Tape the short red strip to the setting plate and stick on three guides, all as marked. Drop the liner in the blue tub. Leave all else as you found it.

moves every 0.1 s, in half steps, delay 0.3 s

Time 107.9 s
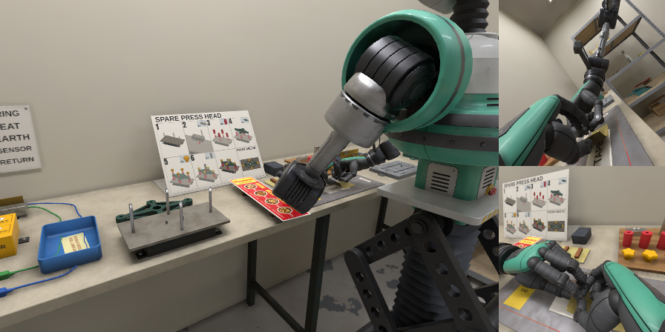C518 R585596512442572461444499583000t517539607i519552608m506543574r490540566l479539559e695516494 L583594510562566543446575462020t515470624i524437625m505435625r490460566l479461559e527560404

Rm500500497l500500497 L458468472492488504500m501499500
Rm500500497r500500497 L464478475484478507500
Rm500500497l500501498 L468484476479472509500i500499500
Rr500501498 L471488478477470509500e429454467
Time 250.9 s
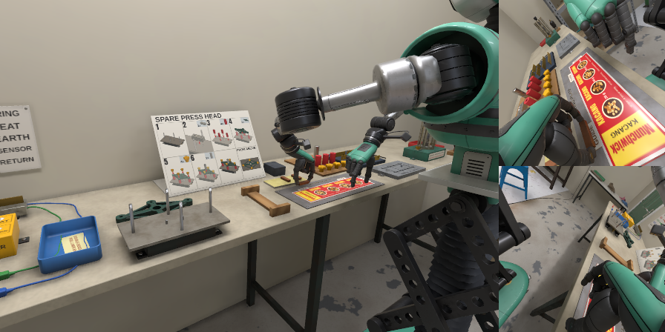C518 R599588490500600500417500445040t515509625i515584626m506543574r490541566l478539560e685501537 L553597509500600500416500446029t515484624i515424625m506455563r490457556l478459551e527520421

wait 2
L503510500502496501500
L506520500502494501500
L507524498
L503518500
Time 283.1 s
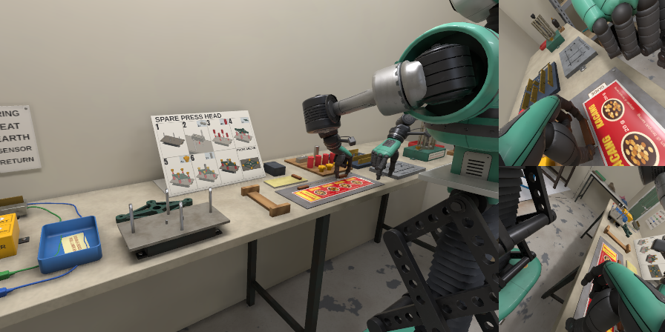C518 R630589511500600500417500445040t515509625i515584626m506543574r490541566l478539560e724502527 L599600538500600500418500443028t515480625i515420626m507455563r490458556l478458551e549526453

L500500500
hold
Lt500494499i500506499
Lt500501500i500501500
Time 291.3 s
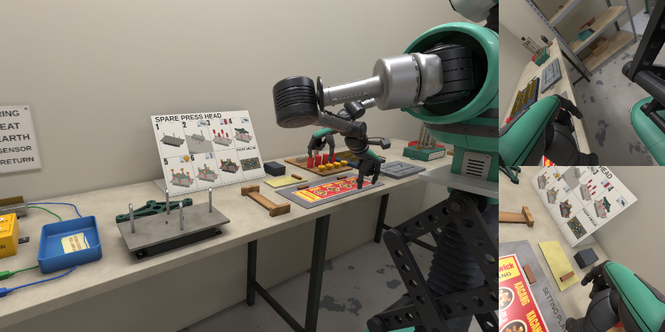C518 R566579531500600499417501555040t515509625i515584626m506543574r490541566l478539560e665507533 L603588484500600500418500443043t515493625i515414625m507456574r490460566l478461560e524515416

R478540508503534500500
R493518502
hold
R503502500500500500500
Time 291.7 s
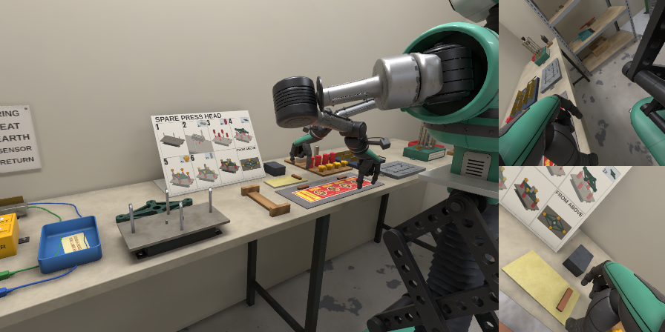C518 R553588535500600499440501580040t515509625i515584626m506543574r490541566l478539560e650514525 L603588484500600500418500443043t515493625i515414625m507456574r490460566l478461560e524515416

L500500500
R500500500
hold
L498500499
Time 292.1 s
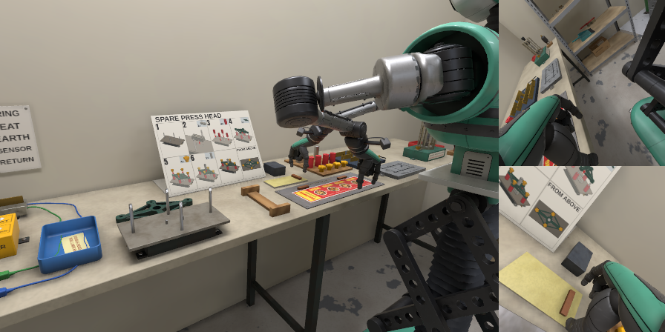C518 R552590535500600500445500584040t515509625i515584626m506543574r490541566l478539560e648515523 L603588484500600500418500443043t515493625i515414625m507456574r490460566l478461560e524515416

hold
L500500500
hold
hold
R500518500
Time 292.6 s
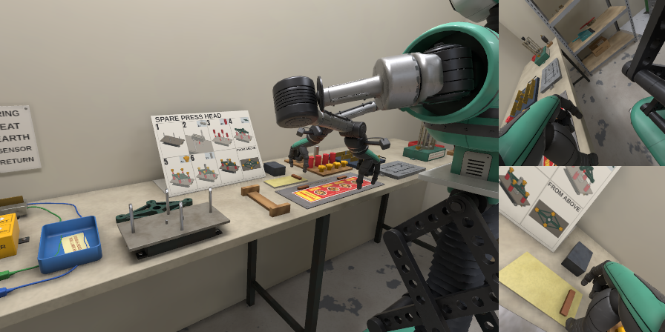C518 R552590535500600500445500583040t515509625i515584626m506543574r490541566l478539560e648515523 L603588484500600500418500443043t515493625i515414625m507456574r490460566l478461560e524515416

R499536502
R497542500
R498534499
R500526500
R503520500
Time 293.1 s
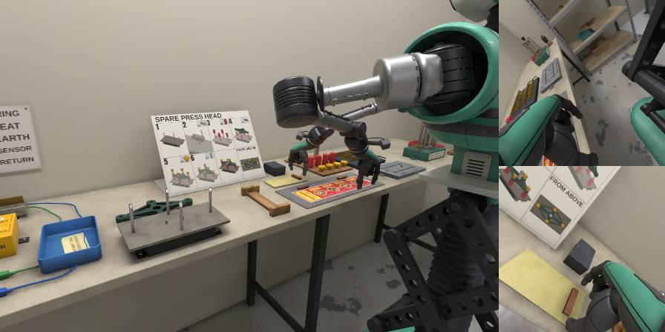C518 R552596535500600500445500583040t515509625i515584626m506543574r490541566l478539560e646519521 L603588484500600500418500443043t515493625i515414625m507456574r490460566l478461560e524515416

hold
R500502500
Rt500503500i501498500
Rt500507500i501493500m500500498r500500498l501500498
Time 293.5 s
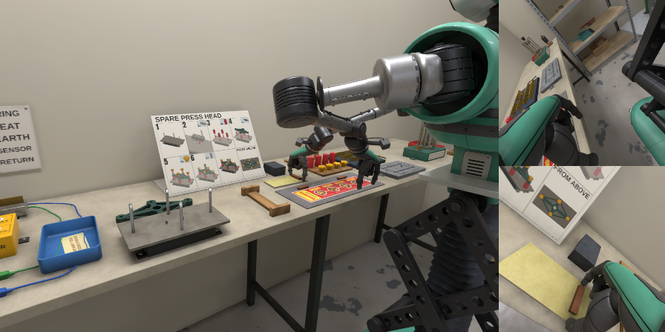C518 R552600535500600500445500583040t515509625i515584626m506543574r490541566l478539560e646521520 L603588484500600500418500443043t515493625i515414625m507456574r490460566l478461560e524515416

Rt500511499i501489499m500500497r500500497
Rt500509499i500491499m500500497l501501497
R501498498t500504500i500494500m500500497r500500497
Rt500502500i500496500m500500497r500500497l500500498
Rt500501500i500497500m500500497l500500498
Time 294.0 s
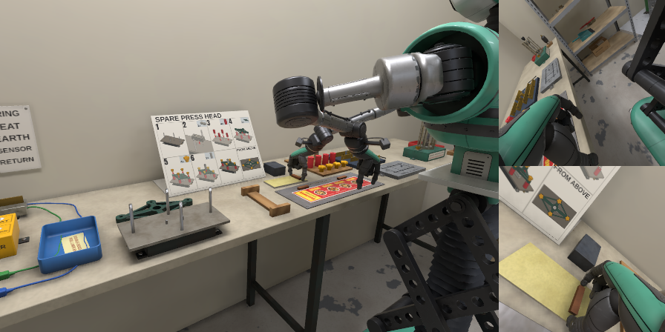C518 R551600535500600500445500584036t515512624i515583626m506544571r490541564l479539558e646521520 L603588484500600500418500443043t515493625i515414625m507456574r490460566l478461560e524515416

Rt500499500i500498500r500501498
Ri500499500m500501500r500501500
R500498500t500498500m500500502r500500501l500500501
Rt500500499i500498500r500500502l500500502
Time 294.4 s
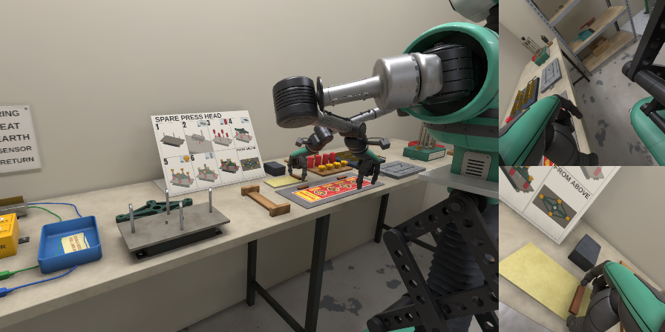C518 R552600535500600500445500583036t515512625i515583626m506544569r490541561l479540555e646521520 L603588484500600500418500443043t515493625i515414625m507456574r490460566l478461560e524515416

Rt500505500i500493500l500500501
Rt501510499i501489499m500500498r500501498l500501499
Ri501489499m500500497l501501498
Ri501489499l501501498
Rm500500497r499500497l500501498
Rt500504500m500500497l500500498
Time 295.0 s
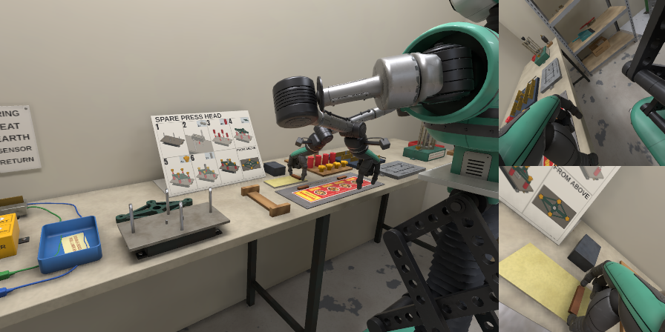C518 R552600535500600500445500583032t516516624i515582626m506544568r490542561l478541555e646521520 L603588484500600500418500443043t515493625i515414625m507456574r490460566l478461560e524515416

Rt500510499i501486498l500500498
Rm500501498r500501498l500501498
Rt499511498i501486498m500501498l500501498
R501490498 L492488494
